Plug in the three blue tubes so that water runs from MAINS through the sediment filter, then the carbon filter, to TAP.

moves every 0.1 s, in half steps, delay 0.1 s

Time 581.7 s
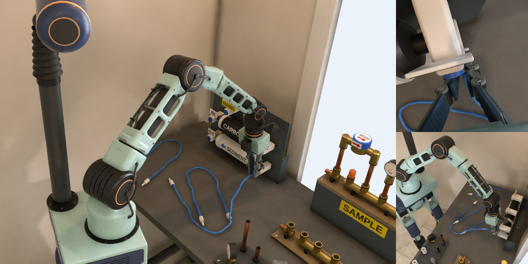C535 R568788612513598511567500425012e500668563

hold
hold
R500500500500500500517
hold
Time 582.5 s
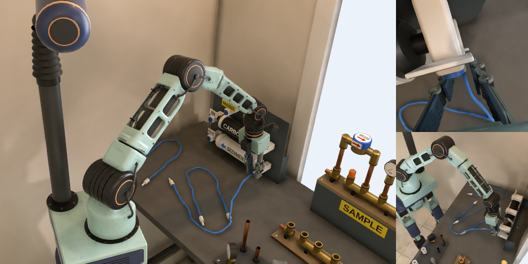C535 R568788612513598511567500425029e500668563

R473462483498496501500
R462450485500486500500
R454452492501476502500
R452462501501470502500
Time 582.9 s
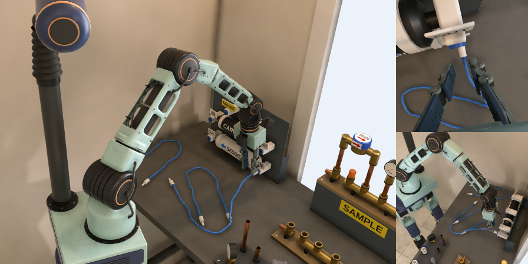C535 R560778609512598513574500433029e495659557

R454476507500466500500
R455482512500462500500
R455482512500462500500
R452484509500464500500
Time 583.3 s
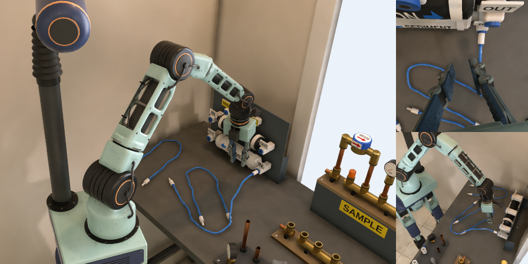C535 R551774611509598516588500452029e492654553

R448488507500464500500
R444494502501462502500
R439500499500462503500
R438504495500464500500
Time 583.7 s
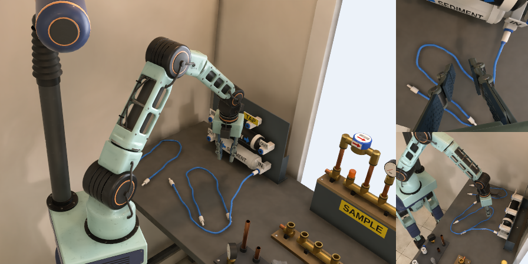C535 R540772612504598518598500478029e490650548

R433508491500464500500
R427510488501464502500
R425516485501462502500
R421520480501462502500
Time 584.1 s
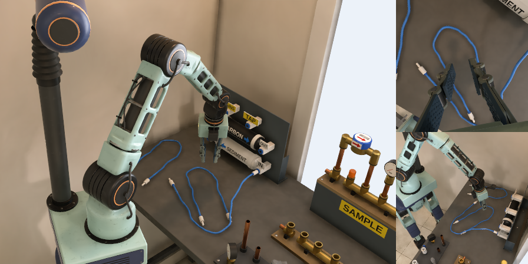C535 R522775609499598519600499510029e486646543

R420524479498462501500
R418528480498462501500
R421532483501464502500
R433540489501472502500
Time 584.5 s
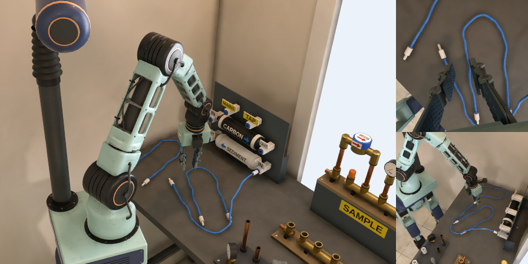C535 R507780605494598518594499534029e485644541

R450548493501480502500e508514525
R473542499500488503500
R490528503
R500514503500500500500
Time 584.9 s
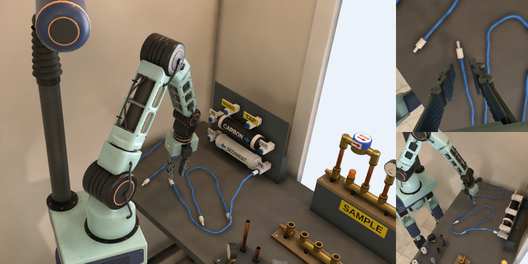C535 R498789604491598518589500546029e486647545

hold
hold
hold
R495516507499504498500
R490534513497510500500
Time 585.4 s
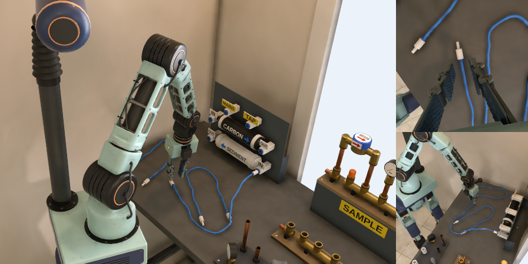C535 R498790604491598518589500546029e487648546

R490546516497510500500
R493548514499508498500
R494538508
R497526505
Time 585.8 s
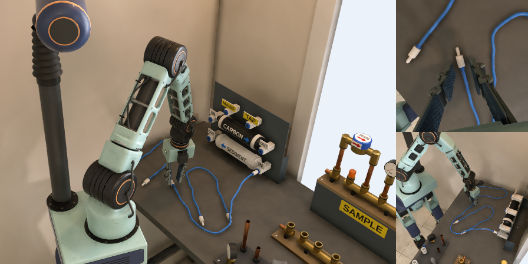C535 R495800607493598516592500540029e488654556

R500512503
hold
R500502500500500500490
R500502500500500500490
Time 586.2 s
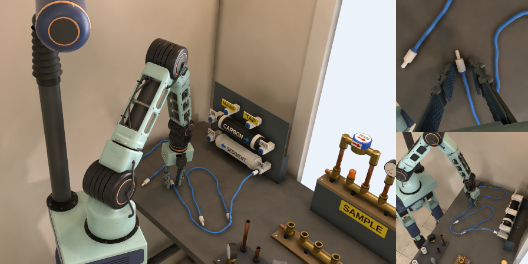C535 R495802608493598517592500540029e488655557

R500502500500500500490
R500500500500500500480
hold
hold
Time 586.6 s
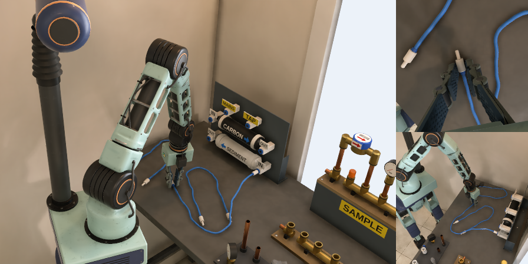C535 R495802608493598517592500540014e488655557

hold
hold
hold
hold
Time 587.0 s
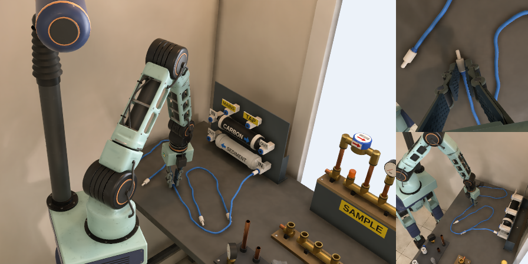C535 R495802608493598517592500540012e488655557

R500480500
R498458501500502500500
R496438498500512500500
R495430497500522500500
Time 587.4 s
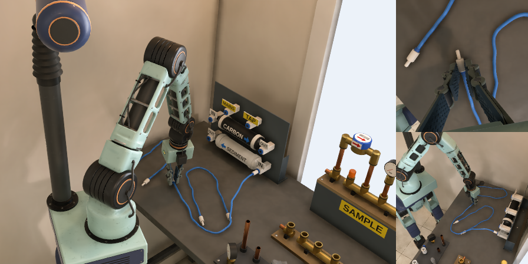C535 R495798608493598517592500539012e486652554

R493442495500528500500
R493460495500534500500
R493468498500536500500
R492468496498536501500
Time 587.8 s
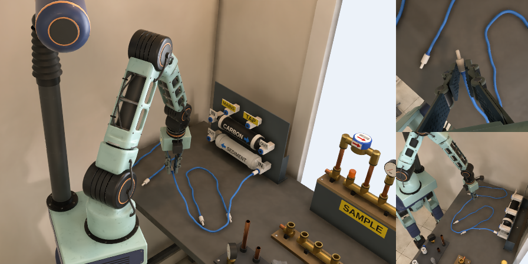C535 R494785607497598518598500520012e477645547

R493468495498536501500
R495470497500536500500
R497468500500536500500
R500466503499536498500
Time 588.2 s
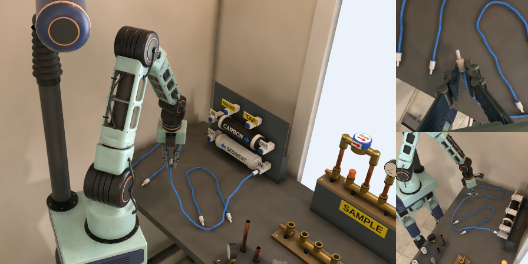C535 R492778606501598518600500492012e469641543

R508464509499536498500
R513462515500536500500
R522458523500536500500
R531454531500536500500
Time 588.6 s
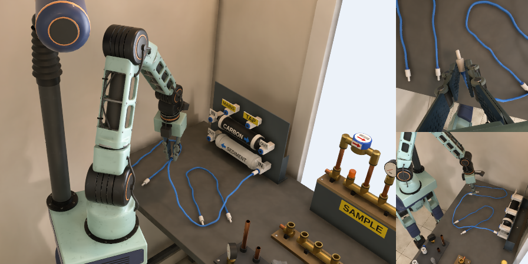C535 R494770608506598517594500465012e463639540

R544452544500534500500
R556450557500532500500
R563452562500530500500e502522543
R567452564500526500500
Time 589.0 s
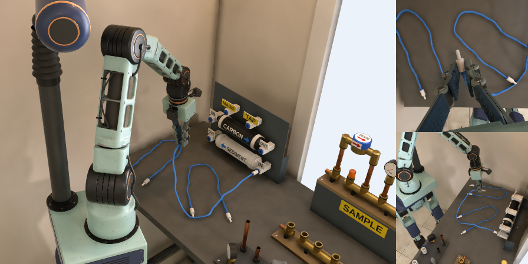C535 R503760617510598515582500442012e462640543

R568454568500522500500
R568462566500520500500
R563476559502514499500
R558486553502508499500
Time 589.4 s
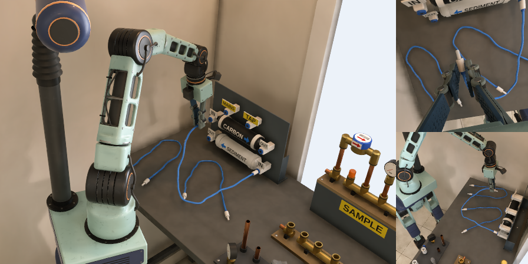C535 R517750632511599512570500429012e466647555

R541494539
R524498522502500499500
R509500508
R503500503
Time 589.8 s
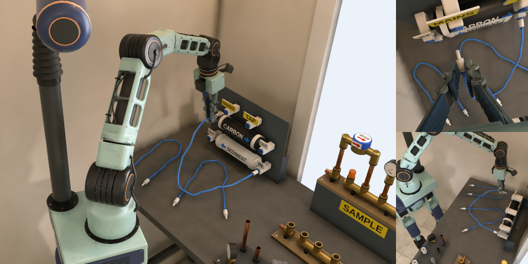C535 R527748640512599511567500426012e471653562

hold
hold
hold
hold
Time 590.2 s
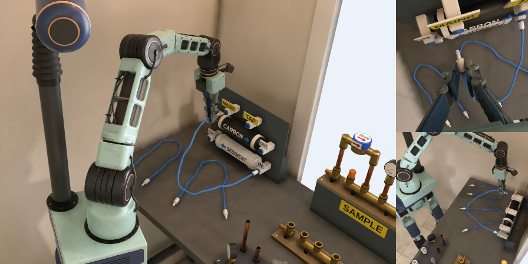C535 R527748640513598512568500426012e471654562

hold
hold
R514500504
R526498507
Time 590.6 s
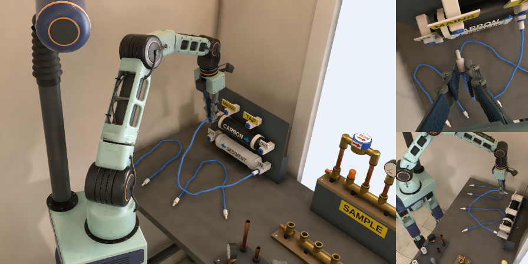C535 R527748640513598512568500426012e471654562

R529500510
R523500509
R517500511
R516500513
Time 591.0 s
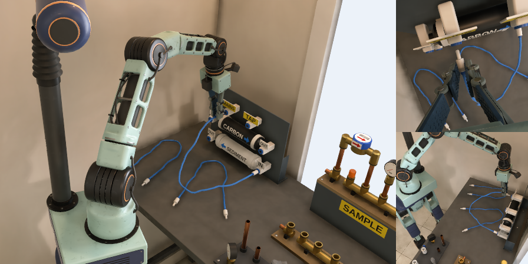C535 R532748642512599512568500426012e474657565

R516500513502500499500
R520496515505500496500
R524494516505500493500
R527494519505502493500
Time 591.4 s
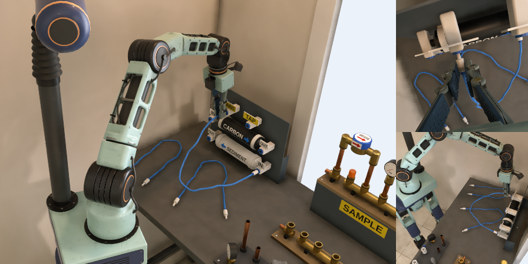C535 R535748645513598512568500426012e476659567

R532492523506502492500
R537492526509500492500
R534492521509500492500
hold
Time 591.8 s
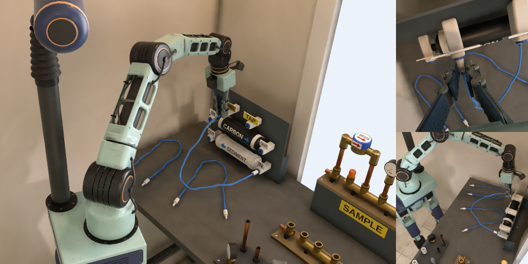C535 R536748646513598512568500426012e478661568

hold
hold
R522494513506500492500
R512494508503500495500
R503496503502500499500
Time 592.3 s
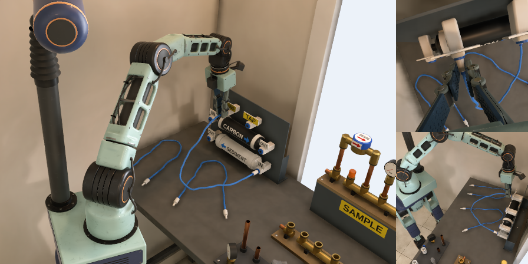C535 R536748646513598512568500426012e478661568

R496498498500500500500
R495498497498500501500
hold
hold
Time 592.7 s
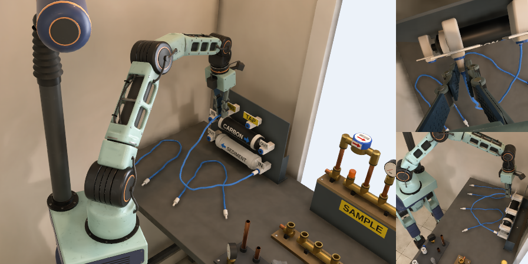C535 R536748646513598512568500426012e477660568

R499498498500500500500
hold
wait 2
R500500500
hold
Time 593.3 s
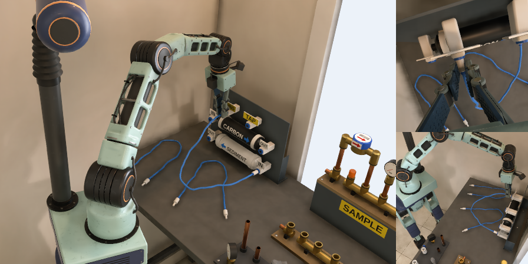C535 R536748646513598512568500426012e477660568

hold
hold
R499500498500500500517
hold
hold
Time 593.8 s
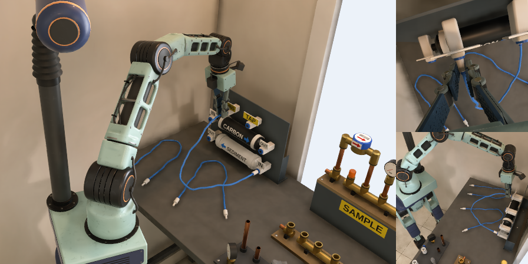C535 R536748646513598512568500426020e477660568

hold
hold
R493488495
R483470486498500501500
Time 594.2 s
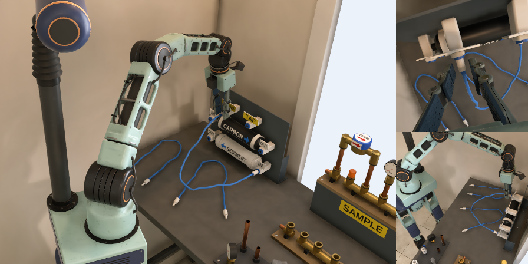C535 R536748646513598512568500426029e477660568

R474458475498488501500
R470456468500468500500
R472466466500452500500
R476482465498440501500
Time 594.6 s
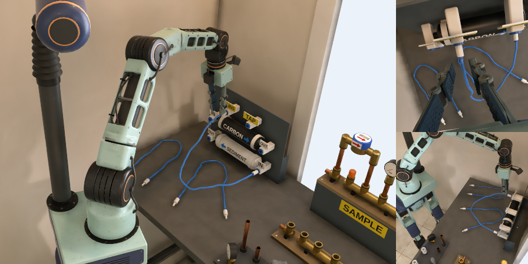C535 R531741641511599513576500434029e474653561

R481494469498436501500
R480496470501432502500
R480496470501434502500
R479496468498434501500
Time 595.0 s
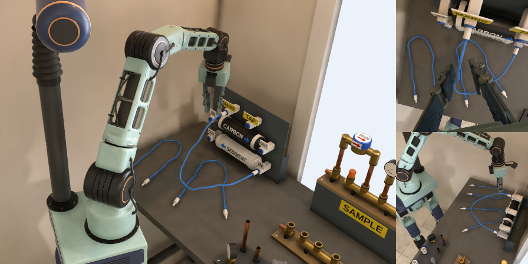C535 R527738634504598517597500476029e476647551

R480496470498434501500
R481496469500434500500
R481498469500434500500
R479502468498434501500
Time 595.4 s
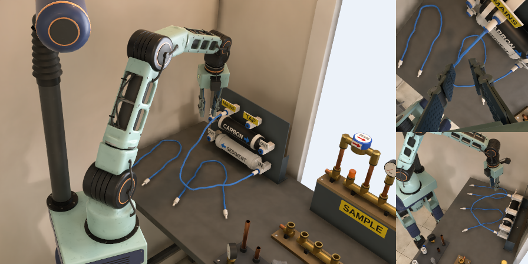C535 R522737626495598517595499532029e479643543

R480508470500434503500
R481514469500434503500e505498491
R481518469500434500500
R479526468500432500500
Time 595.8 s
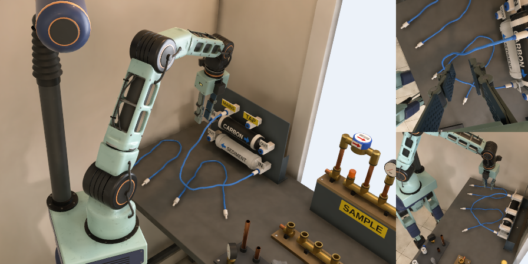C535 R518738620488598513572500569029e480643541

R481530469500434500500
R480538467498434501500
R480542467498434501500
R481548469498434501500
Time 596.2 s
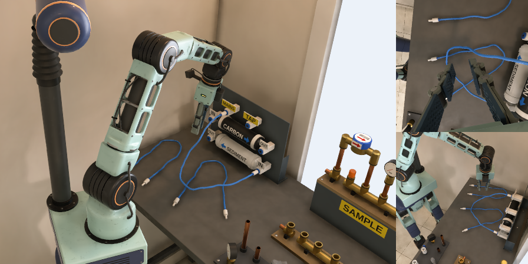C535 R514745613483598506529500596029e482643540

R480554467501432502500
R481556469501434502500
R481556469500436500500
R481558469498434501500
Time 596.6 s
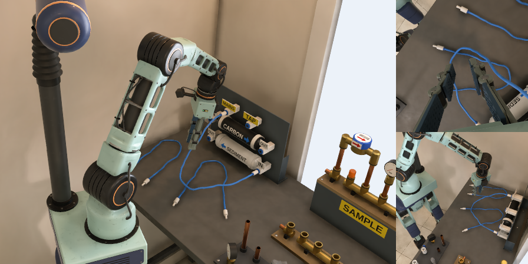C535 R509756606482598497479499598029e485644541

R481558469498434501500e506510516
R481560469500434500500
R480558467500436500500
R482562466500434500500e521514509
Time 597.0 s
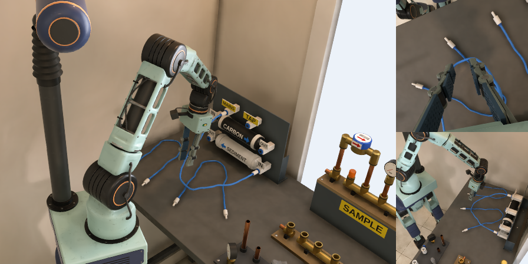C535 R505769599486598488435500576029e487647544

R486564470500444500500e534518506
R485568473500456500500e545526507
R490558482500476500500e539526506
R495538491500492500500e526520507
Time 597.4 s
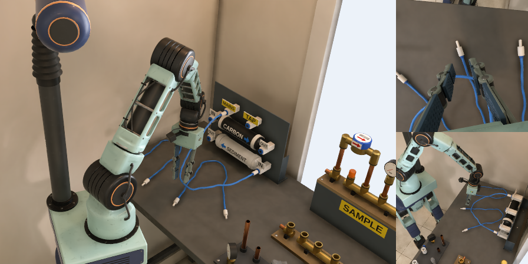C535 R502784592492598483409500542029e494651546

R497518497
R499508498
hold
hold
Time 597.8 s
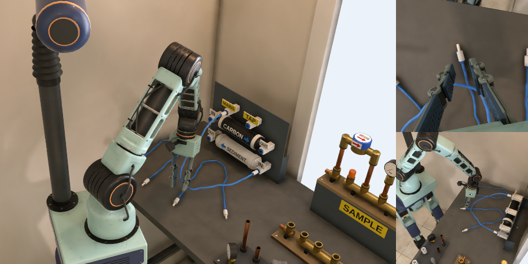C535 R501790591493598482408500538029e498654547

R500502500
R499516496502500499500e514508498
R497534490e526516499
R494546487503500500500e529524504
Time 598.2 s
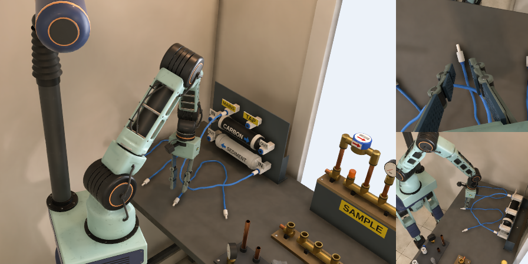C535 R501792590493598483408500538029e499654547

R495548491e529524507
R496538493e522522510
R498526494
R500512497502500499500
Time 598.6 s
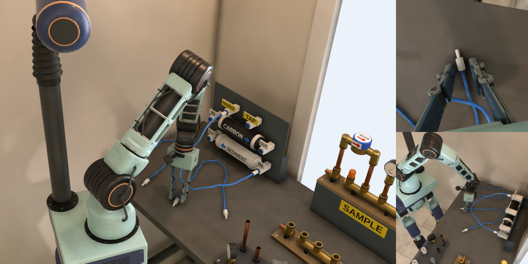C535 R500801588493598484408500538029e505660549

hold
R500502500
R500502500500500500470
hold
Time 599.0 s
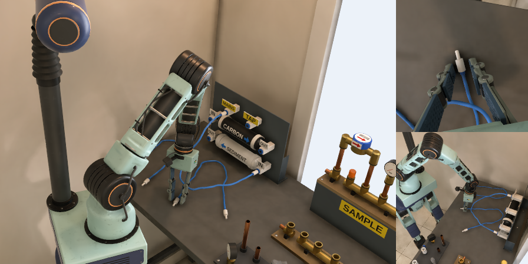C535 R500802588493599485408500538029e505660549

hold
hold
hold
hold
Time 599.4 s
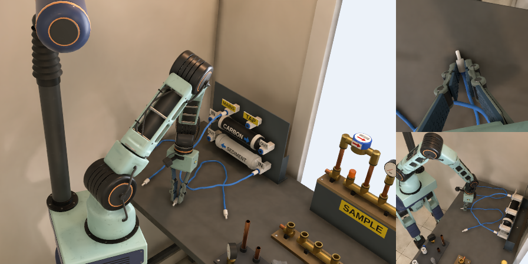C535 R500802588493599485408500538013e505660549

hold
hold
hold
hold
R500478500500502500500
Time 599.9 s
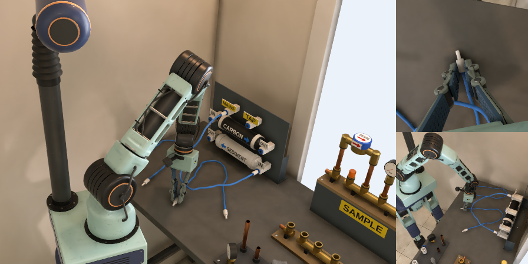C535 R500802588493599485408500538012e505660549

R501454502500504500500
R507430505500518500500
R512418508500536500500
R517424511498552501500
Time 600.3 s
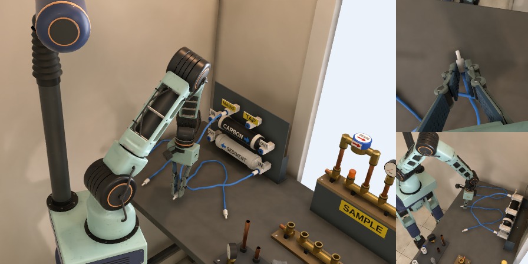C535 R501793588493599485410500544012e502655544

R523434515498562501500
R524440516498566501500
R525440518500568500500
R523444518500566500500
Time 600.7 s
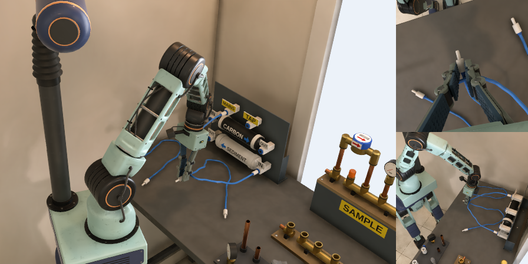C535 R506776592486598490443500582012e497647535

R524444516500568500500
R524448516500566500500
R524452516500566500500
R524458516499566498500
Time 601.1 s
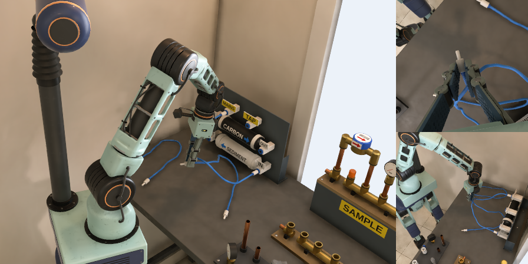C535 R510765595483598498485500599012e493644532

R525462518499566498500
R524468516500566500500
R524472516500568500500
R524478516500568500500
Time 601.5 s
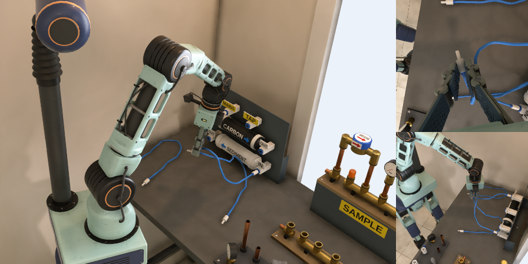C535 R515756599484598506534500594012e489642530

R524482516500566497500
R524486516500566497500
R524490516500568500500
R525494518500566500500
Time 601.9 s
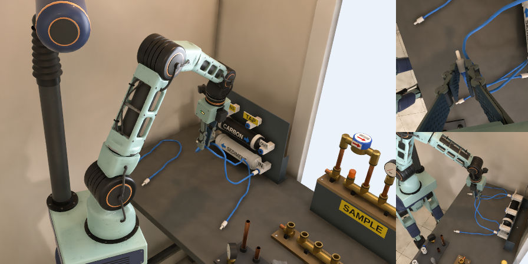C535 R521752602489599513576500565012e486640529

R527494517500566500500
R526494515500566497500
R524494516500568497500
R524494516500568500500
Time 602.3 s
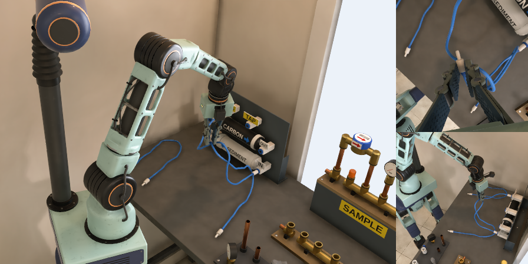C535 R527751606498598517599500514012e483640531

R526494515500568500500
R526494515500568500500
R524494516500568500500
R525494518500568500500
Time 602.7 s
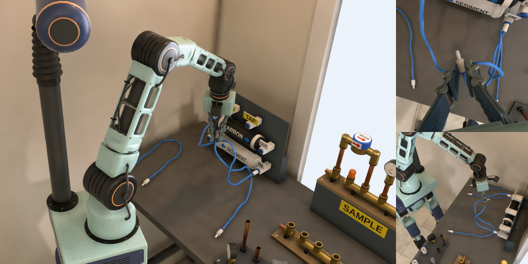C535 R532749609505598517595500469012e482640534

R532496523499564498500e494512536
R543496532499548498500e506522545
R550498541502530499500e520528546
R544500536502514499500
